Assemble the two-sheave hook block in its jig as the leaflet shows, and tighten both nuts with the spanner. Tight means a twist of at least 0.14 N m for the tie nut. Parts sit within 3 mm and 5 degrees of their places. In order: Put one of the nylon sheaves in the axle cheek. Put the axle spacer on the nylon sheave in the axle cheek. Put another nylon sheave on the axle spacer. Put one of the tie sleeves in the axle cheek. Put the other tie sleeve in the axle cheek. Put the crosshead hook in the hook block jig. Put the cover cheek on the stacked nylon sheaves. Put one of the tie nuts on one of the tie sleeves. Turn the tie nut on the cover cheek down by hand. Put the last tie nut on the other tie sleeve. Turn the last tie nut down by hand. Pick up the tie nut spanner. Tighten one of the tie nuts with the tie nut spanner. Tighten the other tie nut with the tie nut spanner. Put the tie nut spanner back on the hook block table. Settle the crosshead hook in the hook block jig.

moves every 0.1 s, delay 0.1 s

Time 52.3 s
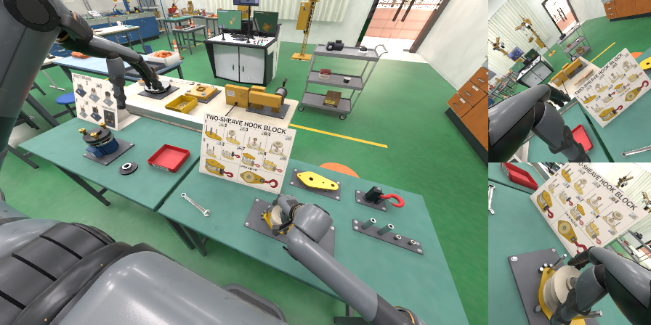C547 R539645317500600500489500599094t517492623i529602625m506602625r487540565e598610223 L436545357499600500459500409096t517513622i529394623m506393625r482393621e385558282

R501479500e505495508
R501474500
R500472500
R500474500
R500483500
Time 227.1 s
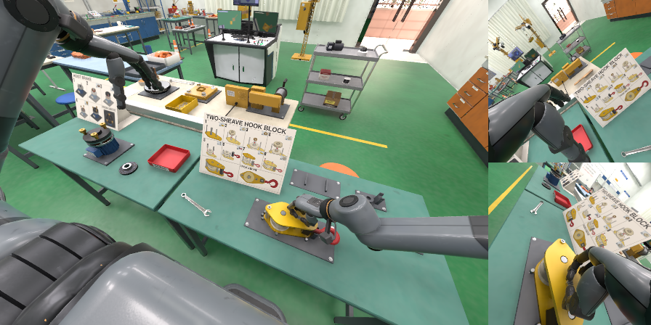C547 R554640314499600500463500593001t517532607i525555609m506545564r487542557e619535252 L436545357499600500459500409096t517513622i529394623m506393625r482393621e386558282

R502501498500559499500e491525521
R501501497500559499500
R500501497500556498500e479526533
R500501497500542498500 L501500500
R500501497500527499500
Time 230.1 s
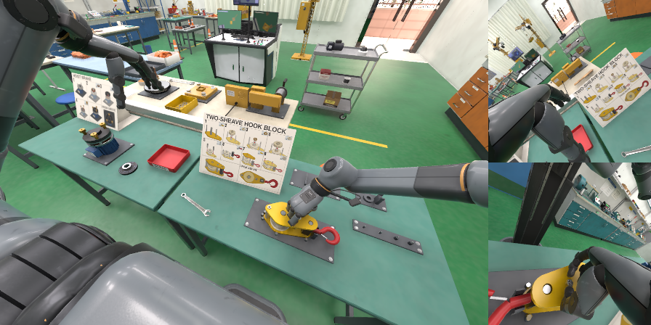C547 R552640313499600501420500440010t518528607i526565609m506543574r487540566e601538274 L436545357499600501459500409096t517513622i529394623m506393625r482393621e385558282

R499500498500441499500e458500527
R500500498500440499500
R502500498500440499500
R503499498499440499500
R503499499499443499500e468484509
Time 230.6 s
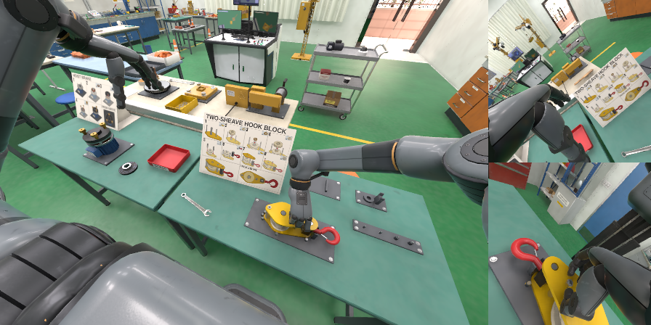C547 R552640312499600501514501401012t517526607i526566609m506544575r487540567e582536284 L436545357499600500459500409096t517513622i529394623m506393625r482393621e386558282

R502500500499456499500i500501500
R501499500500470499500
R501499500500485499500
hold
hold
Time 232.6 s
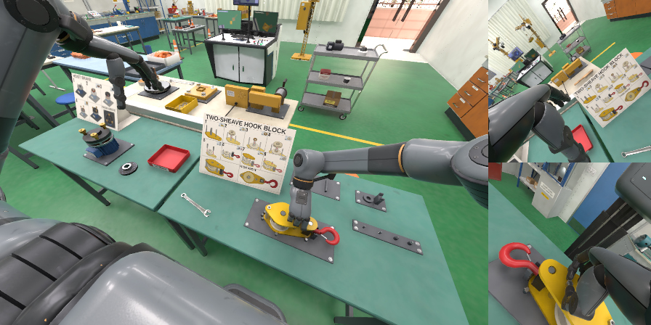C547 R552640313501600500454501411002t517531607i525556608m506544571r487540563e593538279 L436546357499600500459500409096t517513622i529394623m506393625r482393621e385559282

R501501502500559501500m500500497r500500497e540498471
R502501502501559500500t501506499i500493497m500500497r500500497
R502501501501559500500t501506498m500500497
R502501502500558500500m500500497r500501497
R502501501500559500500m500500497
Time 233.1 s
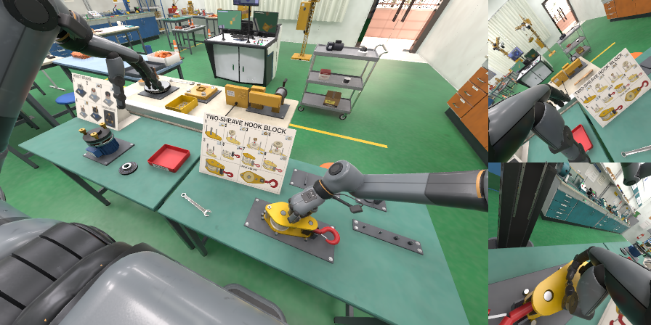C547 R553640314500600499400500500001t517532607i525556609m506544566r487540559e612535262 L436545357499600500459500409096t517513622i529394623m506393625r482393621e386558282

R502501501501559500500
R502501501501559500500t501505498m500501498r500501499
R502501500501558500500
R502501500501558499500e504501495
R502501499500558499500e503516500
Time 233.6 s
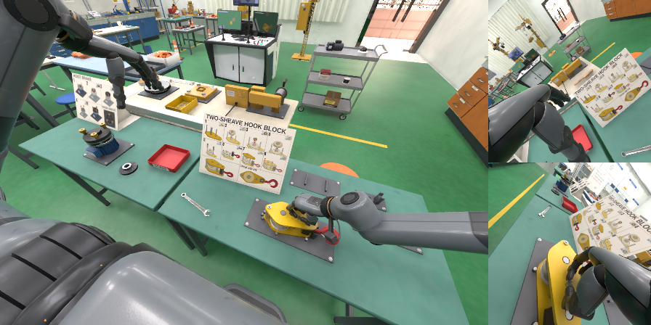C547 R554640314499600500454500589002t517531607i525555609m506545563r487542557e618532253 L436545357499600500459500409096t517513622i529394623m506393625r482393621e386558282

R502502498500558499500
R502502497500558499500e491523521
R502502497500558499500
R501502497500556499500e478524532
R500502497499543499500
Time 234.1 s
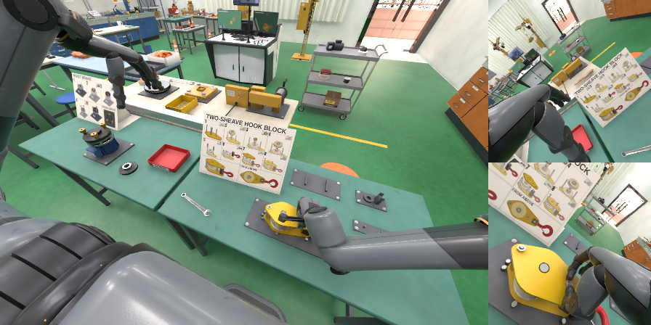C547 R555640313499600500555500583002t517531607i525555609m506545563r487542557e613544263 L436545357499600500459500409096t517513622i529394623m506393625r482393621e386558282

R500502497499528499500 L502500500
R500502497500514499500
R500502498500504499500
hold
R499501499 L499499499
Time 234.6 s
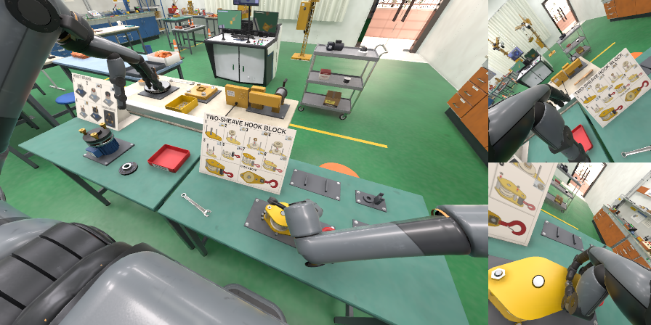C547 R555640313500600500576500565002t518531607i525555609m506545563r487542557e610549267 L436546357499600500459500409096t517513622i529394623m506393625r482393621e386558282

hold
R499502499500498500500t501504499i500495497r500501500 L500500500
R499501499500495500500t500501500i500498499
R499501499499490500500t500499500i500501500r500499500
R499501499499483500500t500498500i500501500r500499500e506490494
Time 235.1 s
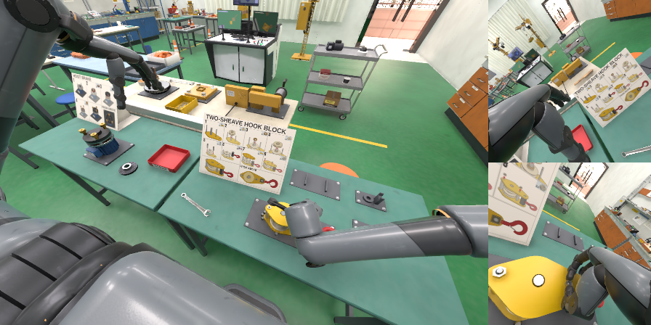C547 R555640313500600500571500570003t518531607i525556609m506545563r486542557e610548266 L436546357499600500459500409096t517513622i529394623m506393625r482393621e386559282

R499501500500475500500t500498500i500502500
R499500501501461500500t500497500i500503500e516482480
R499500502500448501500t500495500i501508500m500500502r500500502
R498500501500442501500t500495500i501511500m500499506r500499505e519479469
R498500501500441501500t500498501i501511501m500498507r500500506e517485471
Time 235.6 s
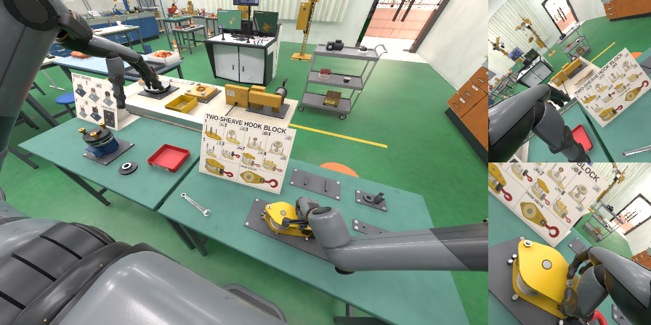C547 R554640314500600500505500600012t518526607i525563608m506544566r487541559e618538255 L436545357499600500459500409096t517513622i529394623m506393625r482393621e385558282

R498500501501440501500t500501501i501508501m500499507r500499506
R499500501501440501500m500500506r500499505
R499500500501441501500t499500500r500499504
R498500500500441501500t500502499i500497499r500500501e485490521
R499500500500441500500t500504498i499493498m500500497r500501498
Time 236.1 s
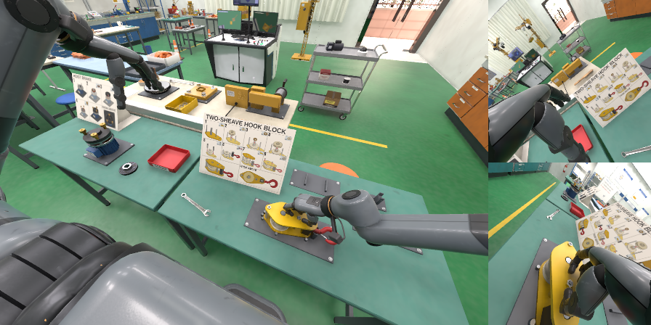C547 R553640314500600501414499552014t517526607i526570609m506543574r487540566e617532255 L436545357499600501459500409096t517513622i529394623m506393625r482393621e385559282

R499500499499441500500t500505498i499492498r500500497
R498499499499441500500t500504499r500500497e476510532
R498499498500441500500t500503500m500500497r500500497e476516530
R499500498500441500500t499496502i500503502m500500504r500500504
R499500499499441500500t499495502
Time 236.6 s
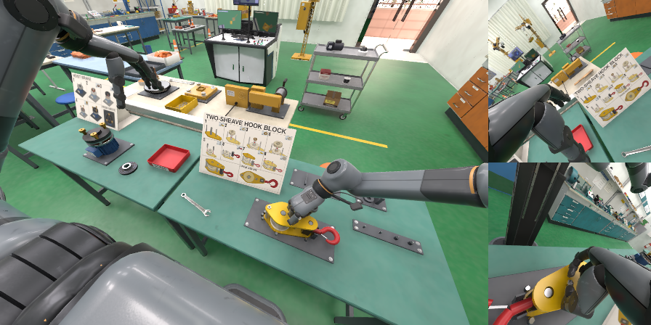C547 R553640313500600501414500449006t518531606i525563607m506543570r487540563e604537271 L436545357499600501459500409096t517513622i529394623m506393625r482393621e385558282

R499500499499441500500t499494502r500500504
R498499499500441499500t500498501
R499500499500441499500t500498500
R500500499500441500500
R501500499500441500500t500499500e464486513
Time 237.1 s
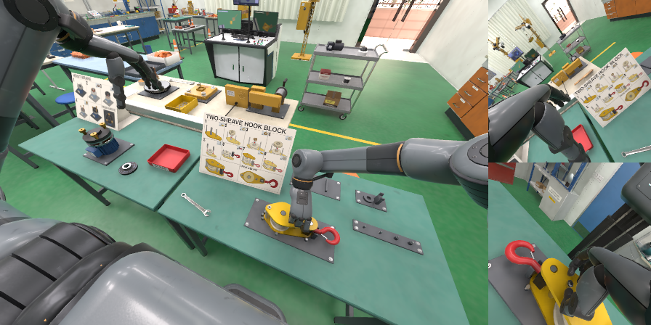C547 R553640312499600500503500400012t517526607i526566609m506543575r487540567e586537283 L436545357499600500459500409096t517513622i529394623m506393625r482393621e386558282

R501500499500443499500
R500499499500456499500t500501500
R500499500499470499500
R501500500500485500500
R500500500500495500500
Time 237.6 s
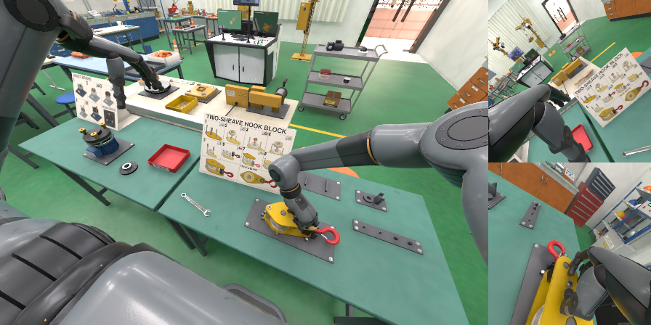C547 R553640312500600500566500425012t517526607i526566609m506543575r487540567e576531286 L436545357499600500459500409096t517513622i529394623m506393625r482393621e386558282

R500500500
hold
Rt500502500i500497500
R500500500500501500500t500505500i499495500
R500500500500502500500
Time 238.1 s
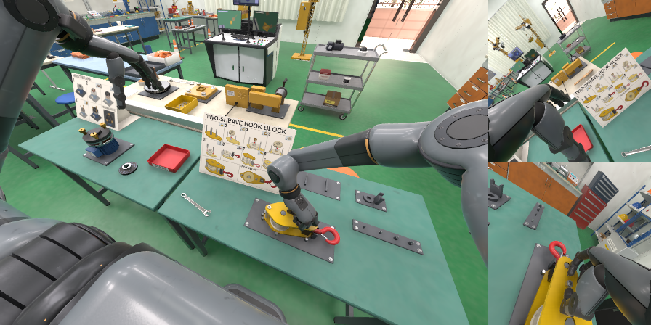C547 R553640312500600500566500425009t517528607i525563609m506543575r487540567e575531286 L436545357499600500459500409096t517513622i529394623m506393625r482393621e386558282

R500500500500502500500i499495500
R500500500500502500500t500498500i499495500
R500500500500504500500t500497500i499495500
R500500500500506500500i499495500
R500500500500510500500t501500500i500499500
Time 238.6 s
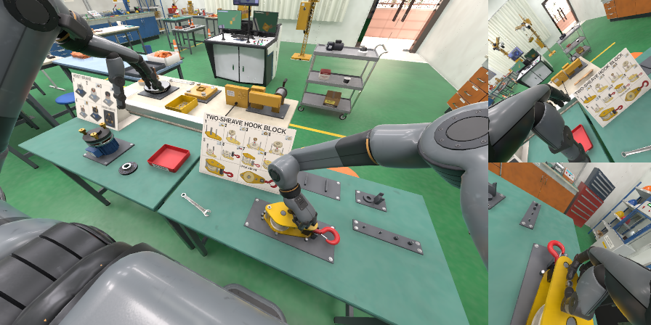C547 R553640312500600500561500420005t517528608i525557609m506543575r487540567e576532286 L436545357499600500459500409096t517513622i529394623m506393625r482393621e386558282

R499500500500518500500t501503499i500498498m500500499r500500499
R498500500500534500500t501506498i500496497m500500497r500500497
R498500501500549500500i500495497 L500500500
R499501501501556500500t500506499i499494498m500500497r500500497e529510490
R499501502501557500500m500500497r500500497
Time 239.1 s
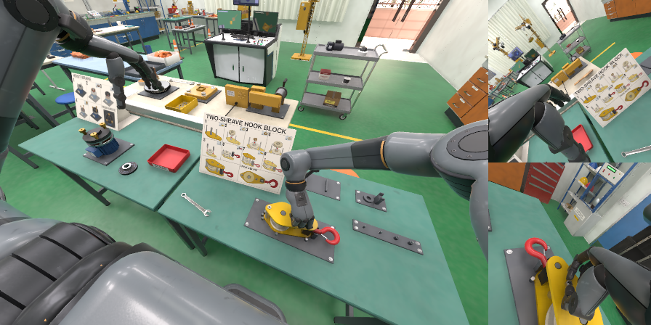C547 R552640312500600500496500400002t517532606i525556608m506543572r487540564e586537283 L436545357499600500459500409096t517513622i529394623m506393625r482393621e385558282

R500501502500557500500m500500497r500500497
R500501502500557501500i499494497m500500497r500500497
R501502502500557500500t501505498m500500497r500500497
R502502502500557500500m500500497e537495469
R502502501500557500500m500500497r500501498
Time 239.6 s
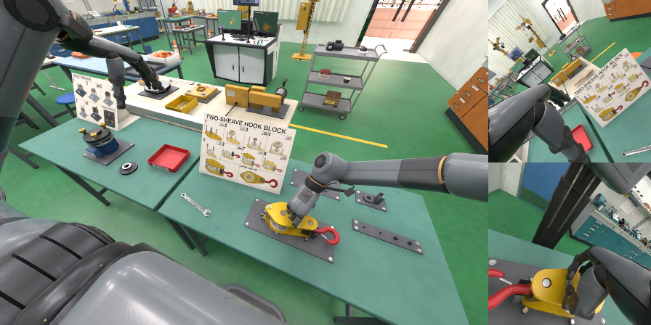C547 R552639314500600500411500454001t517532607i525556609m506544567r487540559e605537270 L436545357499600500459500409096t517513622i529394623m506393625r482393621e385558282

R502502501501557500500
R502502501501557500500m500501498r500501498
R502501501500558500500
R503501501500558500500
R503502500501557500500m500501499r500501499
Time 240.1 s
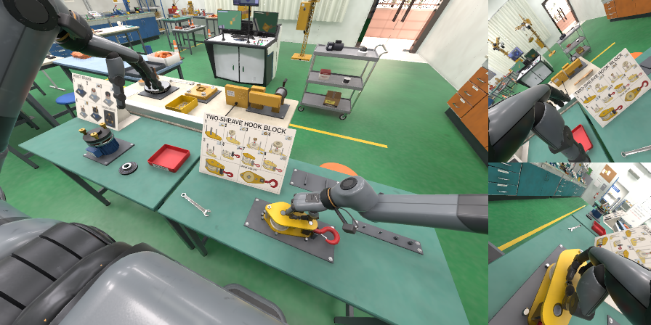C547 R553639314500600499417500556002t517532607i525556609m506545564r487542557e617532255 L436545357499600500459500409096t517513622i529394623m506393625r482393621e385558282

R502502500501557499500
R502501500500557500500e505514496
R502501499500557499500e507529499
R502502497500555499500
R501502497500542499500
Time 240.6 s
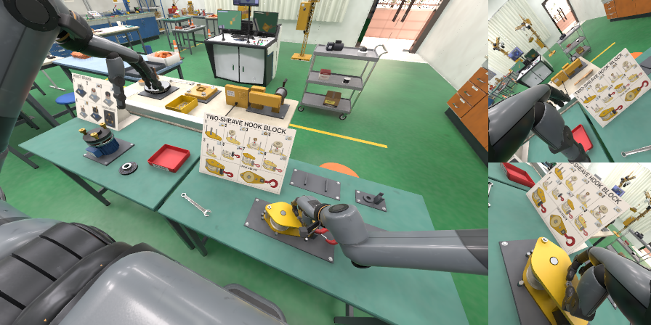C547 R554640314499600500506500600003t516531607i525555609m506545564r486543556e619541254 L436545357499600501459500409096t517513622i529394623m506393625r482393621e385559282

R501502498500528499500e491511516
R501502498500514499500
Rt504505498i499494496
L502499500
hold
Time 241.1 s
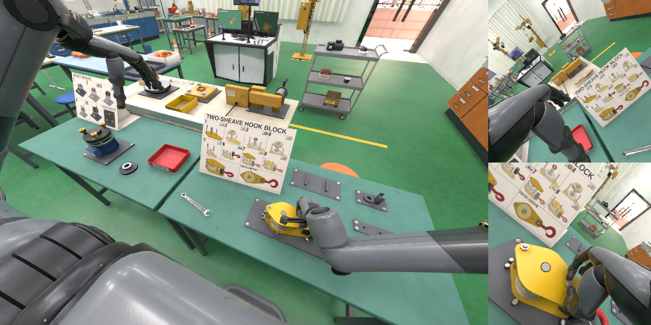C547 R555640314499600500532500595003t516531607i525556609m506545564r486543556e617543258 L436545357499600500459500409096t517513622i529394623m506393625r482393621e386558282

R501502498500501499500
R501502498500507499500
R501502498499516499500
R502502498499531500500
R502502497500541500500e482520522
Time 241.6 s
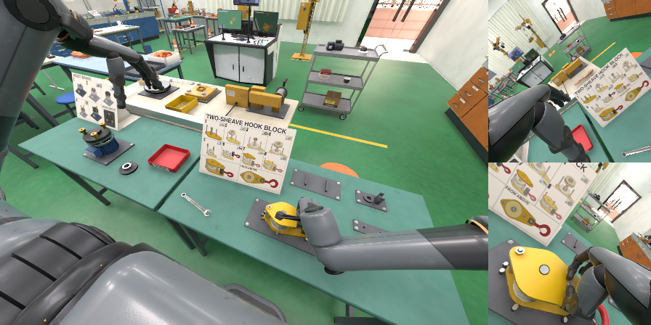C547 R554640313499600500555500583003t517531607i525556609m506545564r486543556e614547261 L436545357499600500459500409096t517513622i529394623m506393625r482393621e386558282

R502501496500530499500
Rt501506498
hold
hold
Rt501504499i500496498m500499501r500500501 L502499498
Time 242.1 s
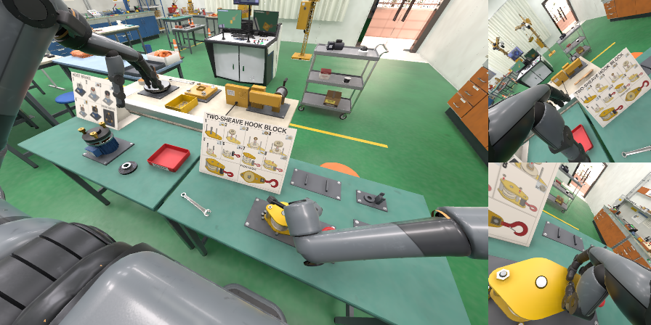C547 R554639313500600501575500566002t517532607i525556609m506545564r486543556e610550266 L436545357499600500459500409096t517513622i529394623m506393625r482393621e386558282

Rt500499500i500502499m500499505r500499505
Rt500494502i501509500m500501507r500498508
Rt500492502i501512500m500499509r500500507
R501500499t500493501m500499507r500500506 L501499498
Rr500499504
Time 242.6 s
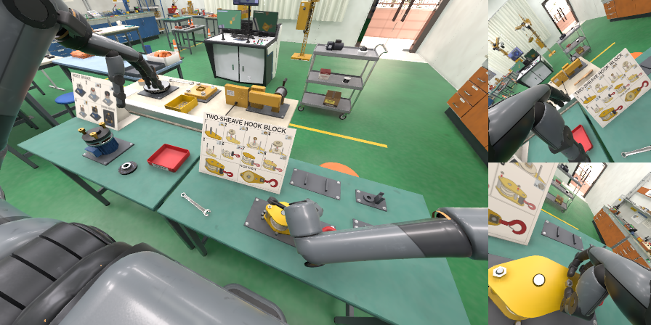C547 R555639313500600500575500566013t517526608i526566609m506544573r487542564e610550266 L436544357499600501459500409096t517513622i529394623m506393625r482393621e385558282

Rt500497500
hold
R499496500
R500488500
R501479500t500501500
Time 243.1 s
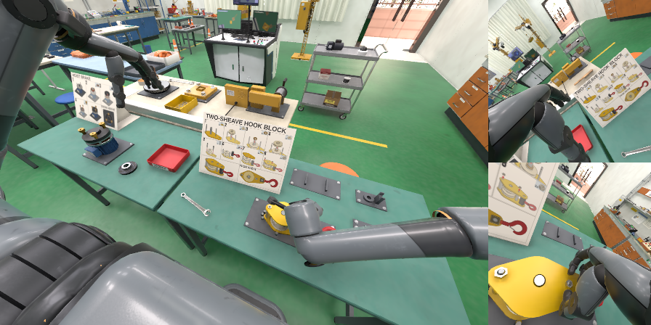C547 R554637313500600500575500566016t517523608i526568609m506543575r487540567e611549265 L436544357499600500459500409096t517513622i529394623m506393625r482393621e385558282

R500472500
R500475500
R500488500t500501500
hold
R500500500
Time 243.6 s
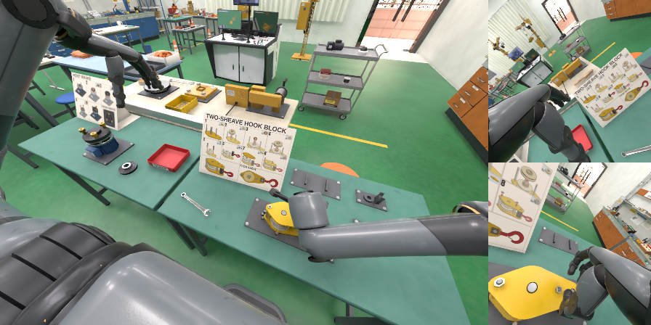C547 R555628313500600500575500566015t517524608i526568609m506543575r487540567e612544263 L436544357499600500459500409096t517513622i529394623m506393625r482393621e386558282

hold
R500498500e499495502 L500498500e499496498
R500493500e499491502 L499493500e499491498
R500487500e499486501 L500487499e500486499
R500482499e500481500 L500481499e500482500
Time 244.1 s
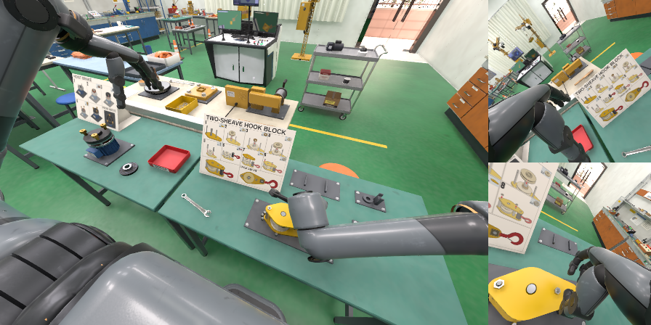C547 R554629313500600500575500566015t518525608i526568609m506543575r487540567e612545264 L436545357499600500459500409096t517513622i529394623m506393625r482393621e385558282

R500476500e500478499 L500475500e501477501
R500472500e501476499 L500473500e500475502
R500475500e500477499 L500475500e501477502
R500479500e500479500 L500479500e500478500
R500480500e500480500 L500480500e500479499
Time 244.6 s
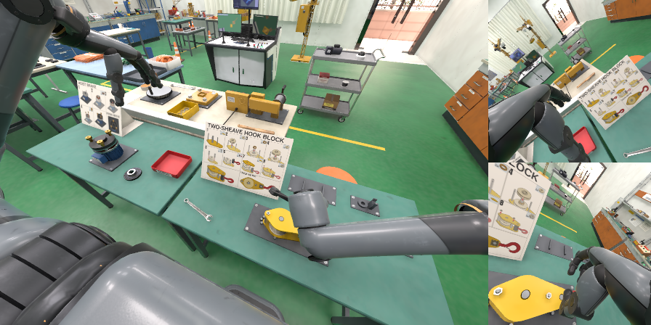C547 R554627313500600500575500566015t518525608i526568609m506543575r487540567e612544263 L436543357499600500459500409096t517513622i529394623m506393625r482393621e385557282

R500479500e500479500 L501480500e500479499
R501478500e500478500 L501478499e500479500
R501477499e500477500 L500476499e500477500
R500477499e500477500 L500476500e500477500
R500477500e499477501 L500478500e500477500
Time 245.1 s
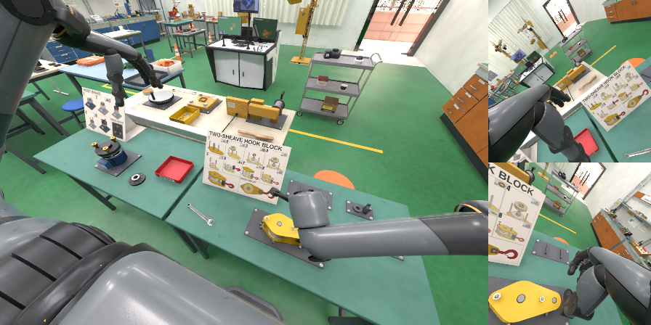C547 R554627312500600500575500566015t518525608i526568609m506543575r487540567e612544263 L436544357499600500459500409096t517513622i529394623m506393625r482393621e385557282

R500479500e499478501 L500480500e500479499
R500484500e499481502 L500484500e499482497
R500491500e499488502 L500490500e499488498
R500497500
hold
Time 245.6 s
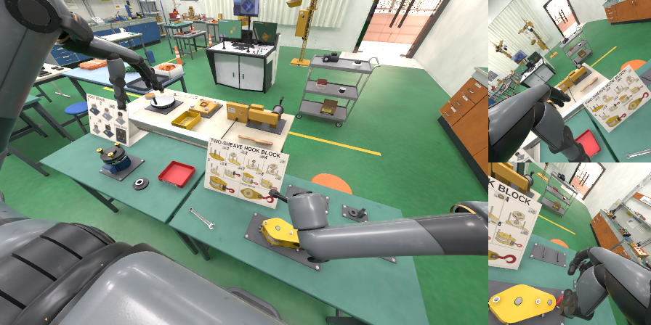C547 R554629313500600500575500566015t518525608i526568609m506543575r487540567e612544264 L436545357499600500459500409096t517513622i529394623m506393625r482393621e385558282

hold
hold
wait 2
Lm500513500r500505501
Lm500539491r502527499
Li500501500m500557469r505559479
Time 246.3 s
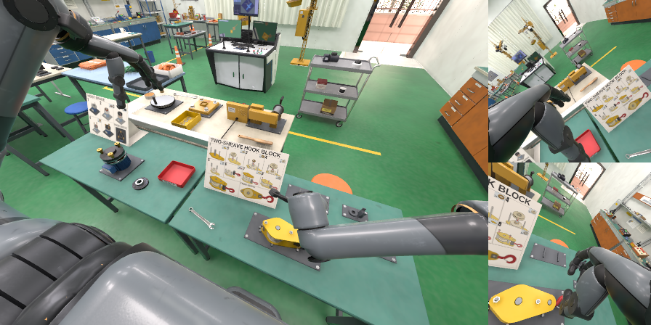C547 R554629313500600500575500566015t518525608i526568609m506543575r487540567e612544264 L436545357499600500459500409096t517513622i529394623m506400625r482396622e385558282

Lm500548455r504560453
Lm500525460r502537449
hold
hold
Lr500500496
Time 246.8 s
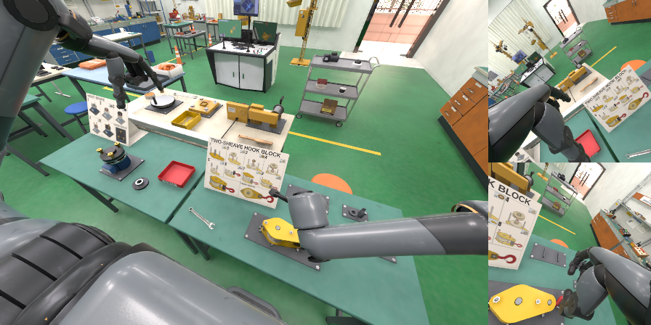C547 R554629313500600500575500566015t518525608i526568609m506543575r487540567e612544264 L436545357499600500459500409071t517513622i529395624m506456576r487460570e385558282

Lm500500499
R499501500499499500500
R496502500497497501500e501506499
R492503500495495503500e503513496
R489505500494493505500e505517494
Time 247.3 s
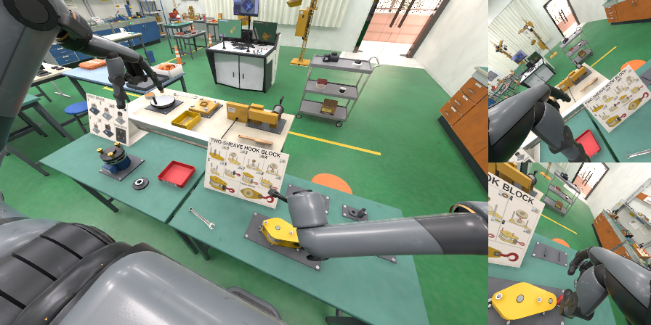C547 R553630313498600496572504569015t518525608i526568609m506543575r487540567e613547263 L436545357499600500459500409071t517513622i529395624m506456575r487460567e385558281

R487506500493491506500e504519494
R486506501492489507500e507522490
R486506503492486509500e507526487
R488506504492485510500e508531483
R491505505493484511500e507533480
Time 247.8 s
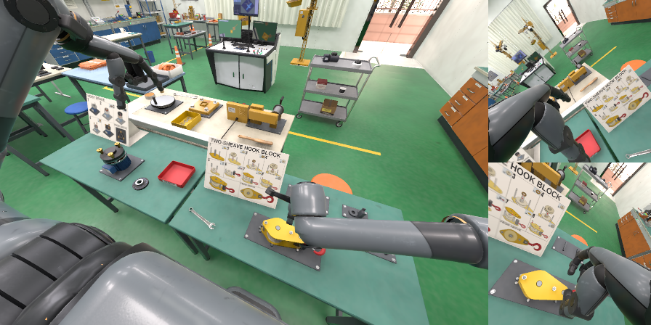C547 R545633313487597480553524581015t518525608i526568609m506543575r487540567e615560258 L436545357499600500459500409071t517513622i529395624m506456575r487460567e385558281

R495504507495483512500e506535476
R501504509498482512500e506535472
R508504509500482512500e505535468
R516505509502482511500e503535464
R526507510505484510500e501532461
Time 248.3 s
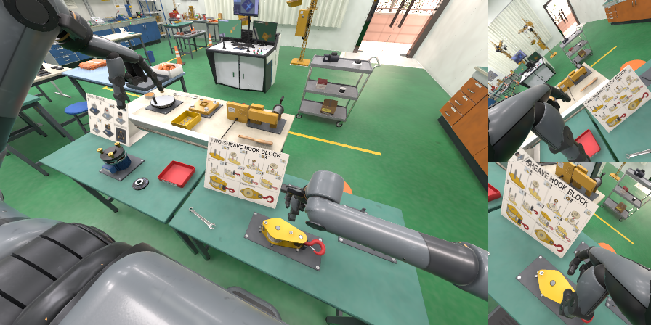C547 R547635317475592469517536592015t518525608i526568609m506543575r487540567e618579243 L436545357499600500459500409071t517513622i529395624m506456575r487460567e385558281

R535510508508485508500e500529459
R543513505510487506500e498526457
R550515501511488503500e496523456
R555517497512490500500e495519456
R559519492512492498500e494515457
